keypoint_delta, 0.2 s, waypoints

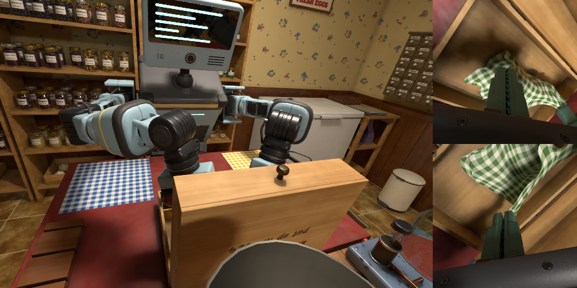R 0 361 346, 32 94 -12, 94 -33 -11, 2. L 142 363 396, -17 94 -30, -66 -34 -67, 2. Base. Camera 468, 5 45 89, 99 -11 0

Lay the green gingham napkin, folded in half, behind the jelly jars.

R497518509496500499504497498 L496519508504500502498497496 B500500500
